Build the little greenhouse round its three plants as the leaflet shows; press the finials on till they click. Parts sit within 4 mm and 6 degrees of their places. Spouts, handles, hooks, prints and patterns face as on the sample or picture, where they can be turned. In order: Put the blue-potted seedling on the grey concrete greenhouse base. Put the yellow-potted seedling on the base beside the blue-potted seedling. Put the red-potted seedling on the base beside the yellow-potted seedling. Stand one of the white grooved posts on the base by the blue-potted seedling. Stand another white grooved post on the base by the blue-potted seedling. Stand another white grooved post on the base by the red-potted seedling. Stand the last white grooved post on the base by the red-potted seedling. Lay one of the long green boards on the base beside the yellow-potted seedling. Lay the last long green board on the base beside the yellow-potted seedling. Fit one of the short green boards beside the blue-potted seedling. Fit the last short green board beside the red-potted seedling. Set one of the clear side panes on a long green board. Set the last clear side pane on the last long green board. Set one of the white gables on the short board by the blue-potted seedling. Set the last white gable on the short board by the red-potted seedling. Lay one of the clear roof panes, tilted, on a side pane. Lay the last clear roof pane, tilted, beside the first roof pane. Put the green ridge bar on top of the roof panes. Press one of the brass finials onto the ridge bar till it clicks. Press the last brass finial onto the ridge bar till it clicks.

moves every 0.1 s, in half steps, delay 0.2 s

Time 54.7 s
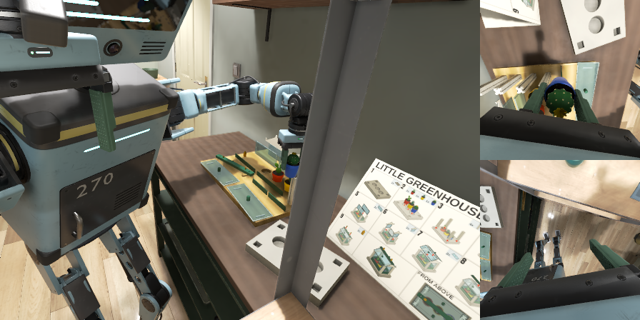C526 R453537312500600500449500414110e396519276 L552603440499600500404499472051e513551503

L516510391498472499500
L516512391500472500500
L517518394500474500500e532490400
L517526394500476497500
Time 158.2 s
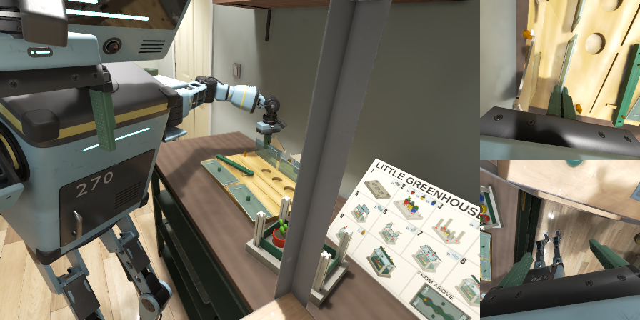C526 R453537312500600500449500414110e396518276 L540625548500600500413500450002e465560537

L500402480
L499400467500496500500e500492500
L498406454e506498499
L500416438500496500500e510494497
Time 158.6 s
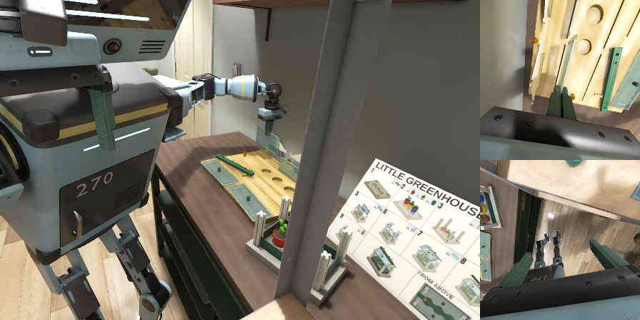C526 R453537312500600500449500414110e396518276 L540605544500600501414501449002e464557537

L500428424500496500500e513478495
L498446410499496502500e513470495
L498460400499494502500e515464493
L501474395
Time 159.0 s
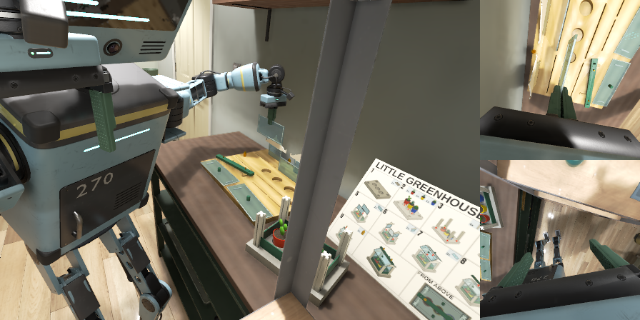C526 R453537312500600500449500414110e396518276 L540590528500600501416501446002e466554536

L499488394499496502500
L501494392498494499500
L499500394498494499500
L501502392499494502500
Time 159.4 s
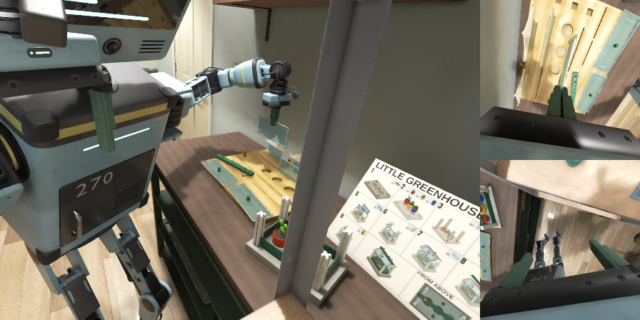C526 R453537312500600500449500414110e396518276 L541586505500600501418501443002e472551534

L501502392499494502500
L501502392500494500500
L498502393500494500500
L498502393498494499500
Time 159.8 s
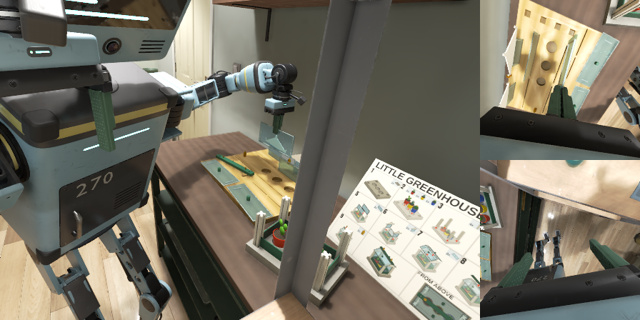C526 R453537312500600500449500414110e396518276 L541586482500600501421500439002e485555529

L499502394
L501502392500496500500e575522440
L501502392500494500500e574516430
L501500392498494499500
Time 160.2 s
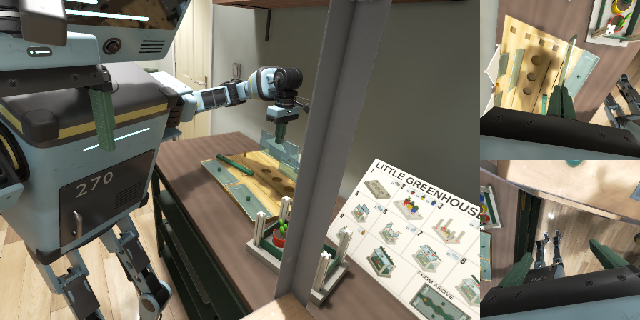C526 R453537312500600500449500414110e396518276 L541587458500600500423500436002e501560518

L501504392497494500500e563510425
L499502391499494502500e556492425
L499500391500496500500e550476423
L501498392498496499500e542468424
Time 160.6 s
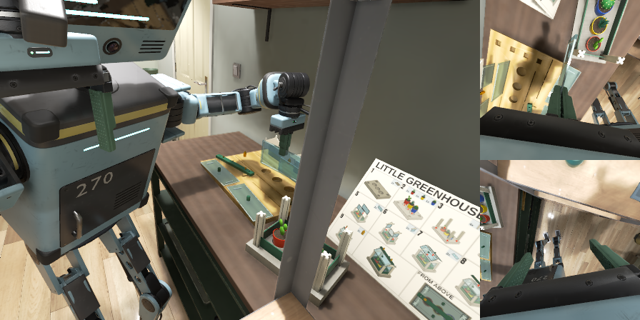C526 R453537312500600500449500414110e396518276 L541588435499600500426499433002e515561501

L499504394498496499500e538466416
L499504394500496500500e533466413
L499504394500496500500
L499504391498496499500
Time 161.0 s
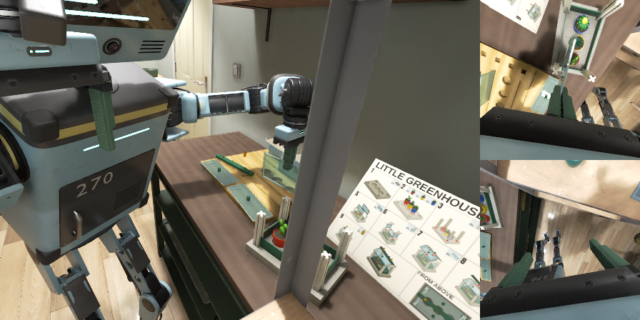C526 R453537312500600500449500414110e396518276 L541588412500600500428500431002e524554483

L499508394498496499500
L500510404
L499512418
L501512444498498499500
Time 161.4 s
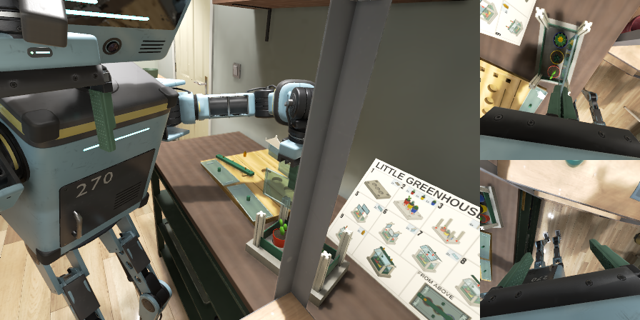C526 R453537312500600500449500414110e396518276 L541590389500600500430500429002e528553463

L500514466
L500508486
L500504497
hold
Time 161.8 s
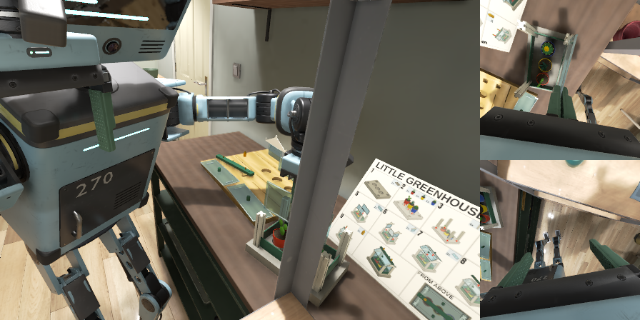C526 R453537312500600500449500414110e396518276 L541593380500600499430500428002e528554455

hold
L501510498505502503500
L501520498505502506500
L501522498504500505500
L503518500
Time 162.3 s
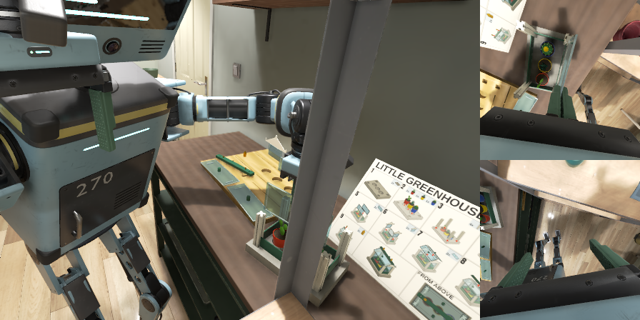C526 R453537312500600500449500414110e396518276 L541594380499600501430500429002e528555453

L503510500
L502506497
L502506497
L500512500
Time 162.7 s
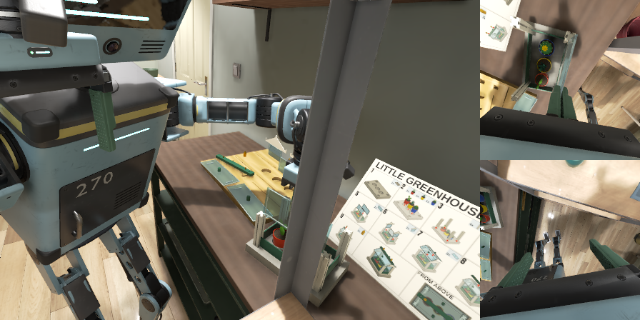C526 R453537312500600500449500414110e396518276 L542597380497600502430499429002e528556453

L498516503498500496500
L497520505495500494500
L497512505
hold
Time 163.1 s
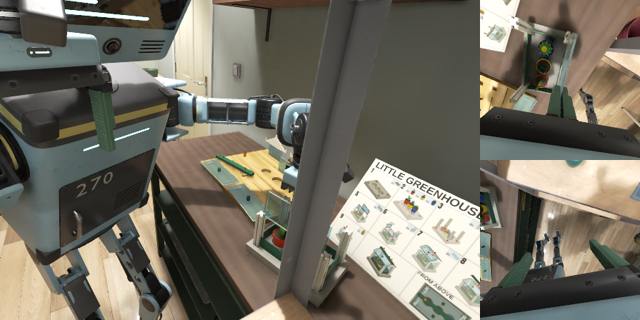C526 R453537312500600500449500414110e396518276 L542600380499600501430500429002e529558455

hold
hold
L500516500
L500534500
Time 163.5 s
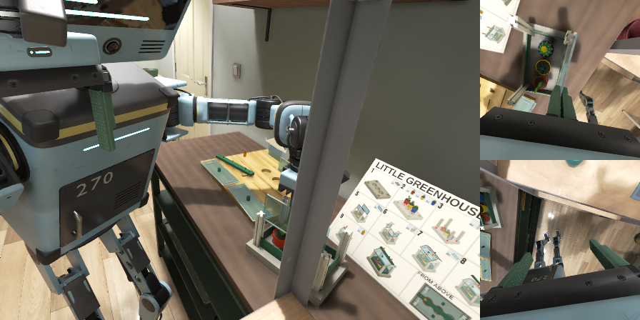C526 R453537312500600500449500414110e396518276 L541601380500600500430500429002e529558455

L500548500
L501552498
L500548500
L500540500498500499500
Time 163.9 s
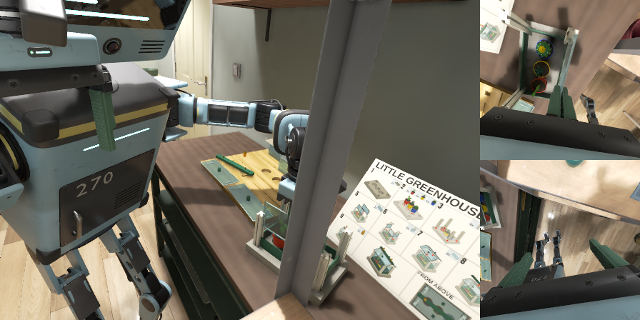C526 R453537312500600500449500414110e396518276 L541611380500600500430500429002e529563456

L500528500
L500520500
L500510500
hold
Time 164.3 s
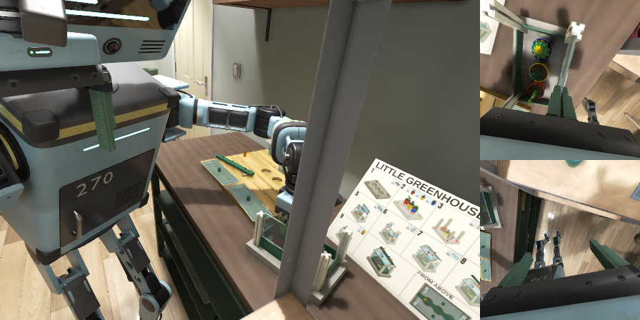C526 R453537312500600500449500414110e396518276 L541617380500600499430500429002e528566456

hold
hold
L500502500500500500511
hold
hold
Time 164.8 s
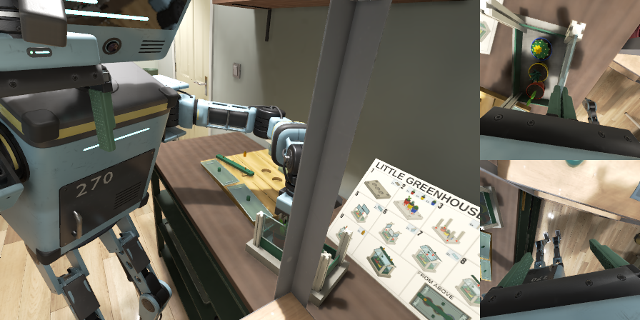C526 R453537312500600500449500414110e396518276 L541618380500600500430500429006e528566456

L500500500
L500490500
L500474500e502480501
L502460514
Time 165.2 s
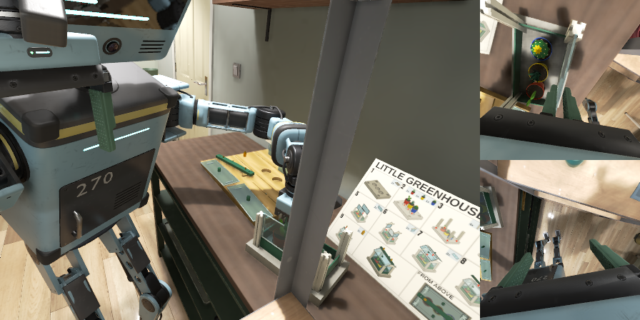C526 R453537312500600500449500414110e396518276 L541617380500600500430500429013e528566456

L508458540500502500500
L514466569500504500513
L520482593500504500500
L522494604500504500500
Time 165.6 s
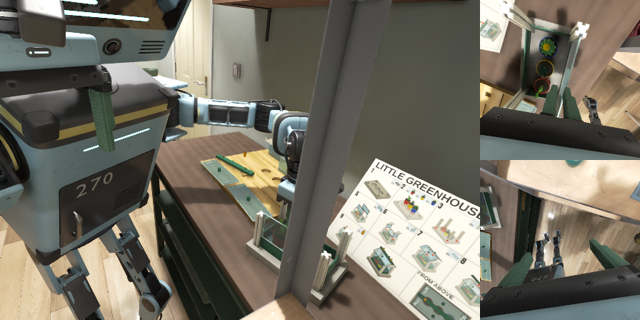C526 R453537312500600500449500414110e396518276 L543609388500600499429500430021e528562464

L522500604500506500500
L522504604500508500500
L522506607502508501500
L522508607502508501500
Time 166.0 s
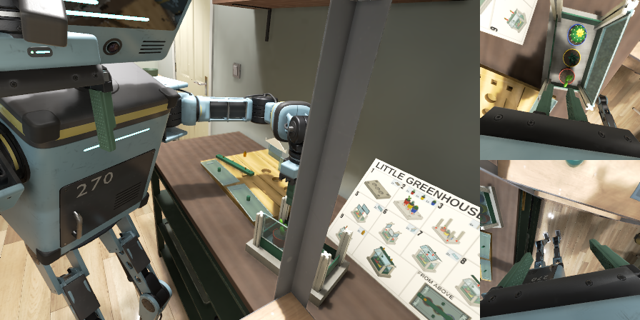C526 R453537312500600500449500414110e396518276 L547609411501600499426500433026e524562484

L523508605502508501500
L522508604500508500500e458494573
L523508605500508500500e453492572
L523508605500508500500e455496564
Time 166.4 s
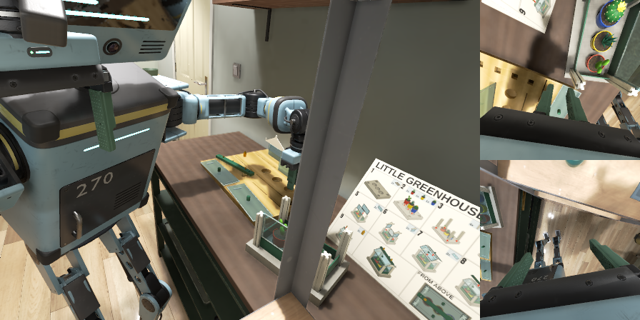C526 R453537312500600500449500414110e396518276 L552610434500600499422500437026e515562501

L523510605502508501500e456496555
L522508604503508500500
L521508606501508498500
L521510606500508500500
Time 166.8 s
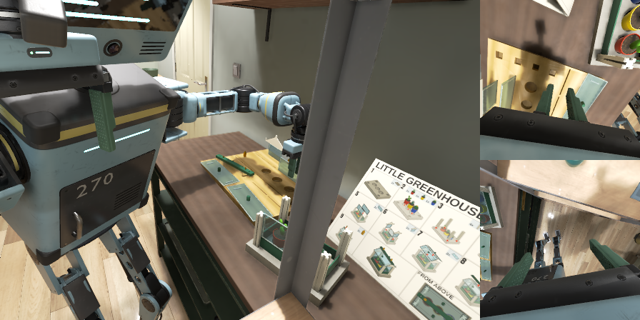C526 R453536312500600500449500414110e396518276 L557612457500600500418500442026e505561514

L523510605500506500500
L523512605502506501500
L523512605502506501500
L522514599500506500500
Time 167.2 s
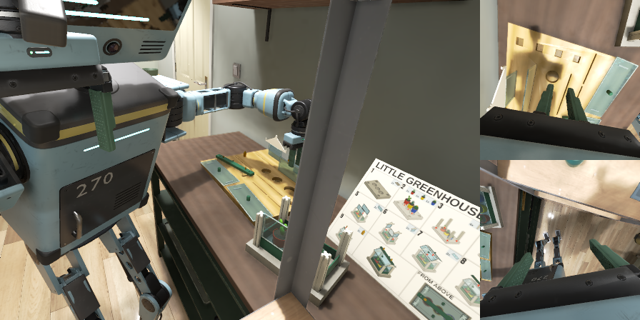C526 R453537312500600500449500414110e396518276 L561614480500600500415500447026e497561522

L520516593501506498500
L515518575
L512518553
L506514529
